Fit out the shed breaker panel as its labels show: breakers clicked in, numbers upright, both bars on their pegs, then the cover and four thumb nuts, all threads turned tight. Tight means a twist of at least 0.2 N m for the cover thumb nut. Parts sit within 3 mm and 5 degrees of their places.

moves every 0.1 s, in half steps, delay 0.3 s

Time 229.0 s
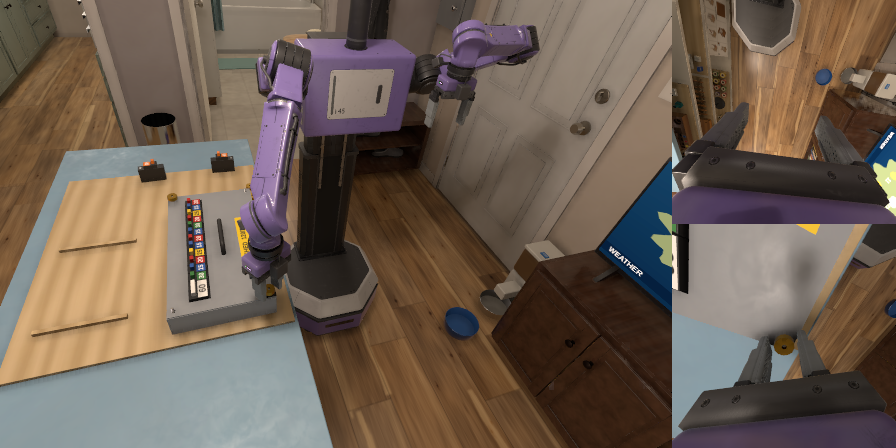C541 R479668375500600501554499584037e483567446 L589611489500600500595500531094e650567546

R499500502500352500500e464498495
R500500500500352500500
R500500500500352500500
R500500500498362499500
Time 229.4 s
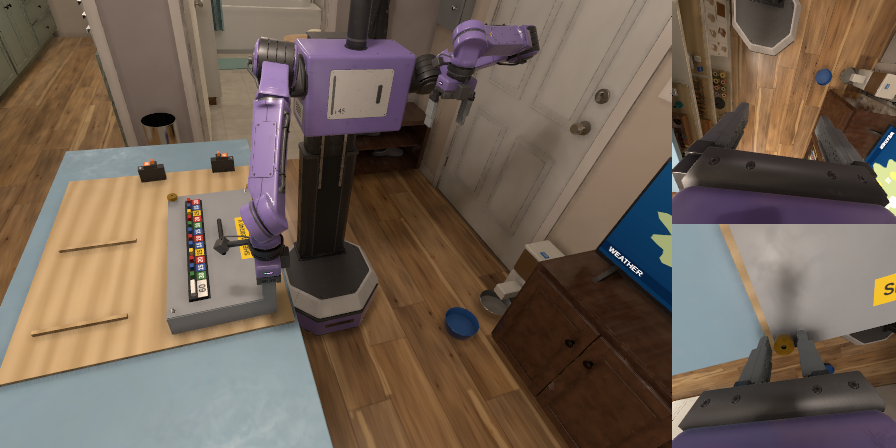C541 R479668375500600500468500595037e476566445 L589611489500600500595500531094e650567546

R498498499498404499500
R498500499500452500500
R500500500500486500500
hold
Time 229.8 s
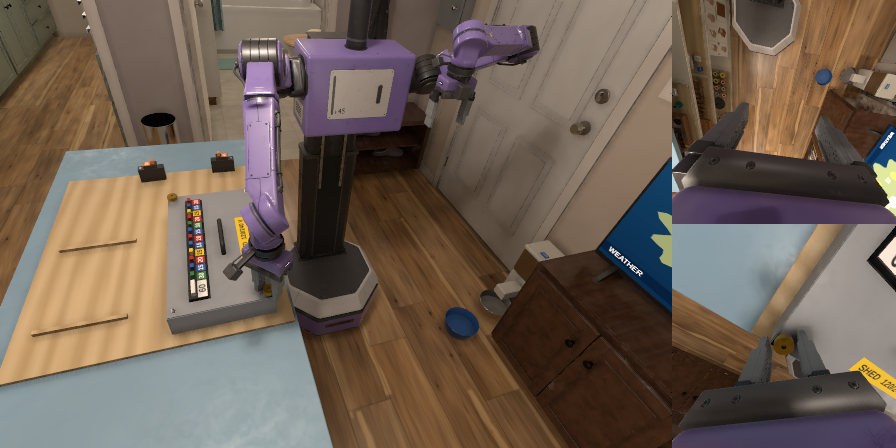C541 R479668375500600500407500536037e469566444 L589611489500600500595500531094e650567546

hold
R500500500500546500463
R499500502500592500500
R497500501500626500500e543498503
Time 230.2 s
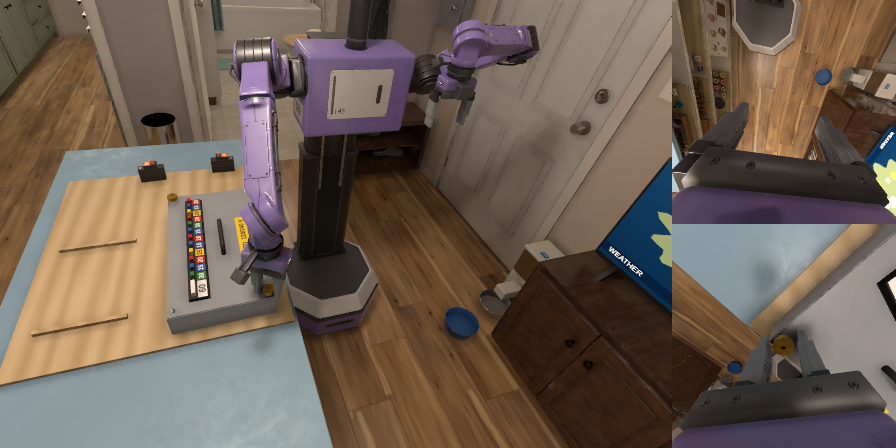C541 R479668375500600500403500524037e467566444 L589611489500600500595500531094e650567546

R500500500502634501500
R500500500502634501500
R500498500500634500500
R500498500500634500500
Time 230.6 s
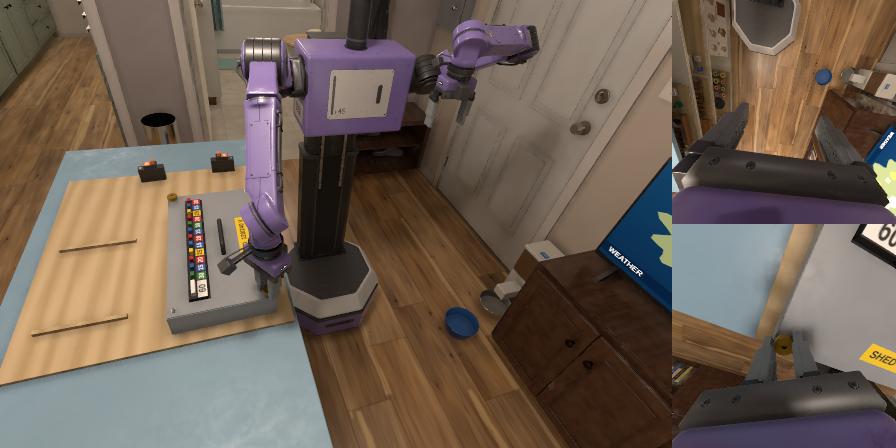C541 R479668375500600500428500569026e470566444 L589611489500600500595500531094e650567546

R500498500502634501500
R500498500502634501500e541508504
R498498499502634501500
R498498499502634501500
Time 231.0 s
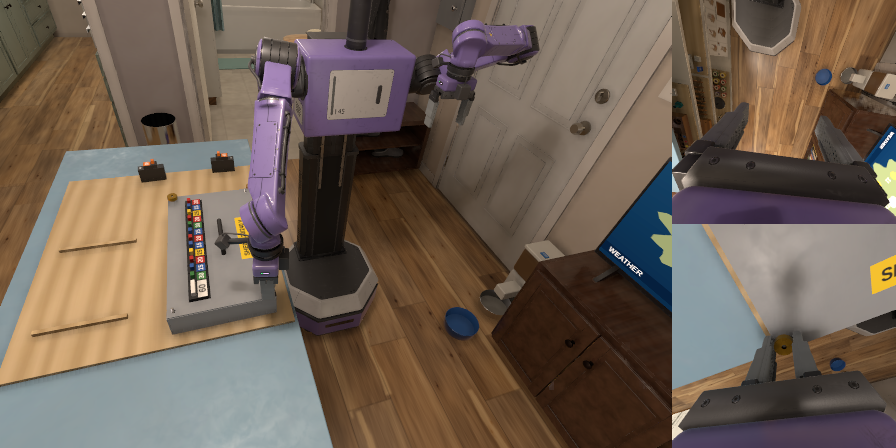C541 R479668375501600500501500600026e477566445 L589611489500600500595500531094e650567546

R498498499502634501500
R498498499502634501500
R498498499502634501500
R498498499500634500500e530514503
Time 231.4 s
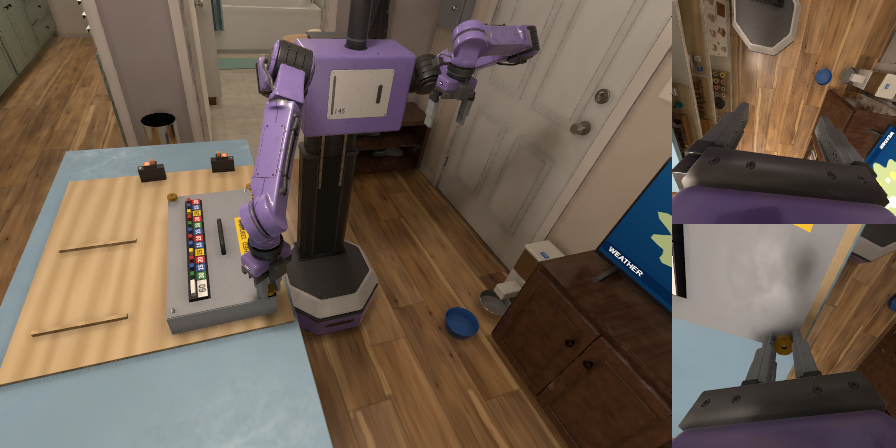C541 R479668375501600500574500568026e483567446 L589611489500600500595500531094e650567546

R498498499500634500500
R498498499499634502500
R498498499500634500500
R498498499502634501500
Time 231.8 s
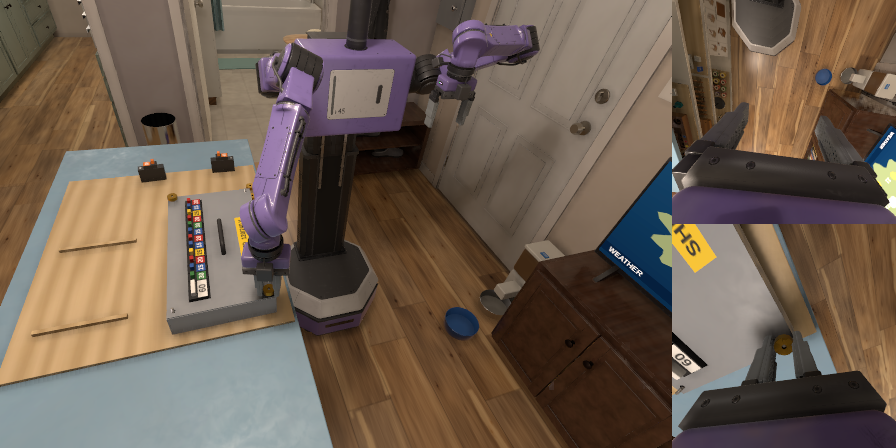C541 R479668375501600500600499493026e488569446 L589611489500600500595500531094e650567546

R498498499502634501500e520514502
R498498499502634501500
R498498499499630502500
R498498499499608502500
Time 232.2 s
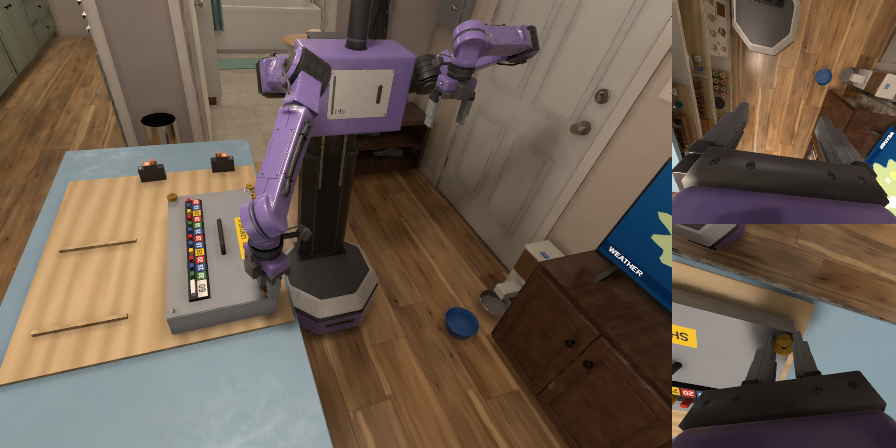C541 R479668375501600500563500422026e492571447 L589611489500600500595500531094e650567546

R498498499501584503500
R498498499502566501500
R498498499500560500500
R498498499500558500500e510508503
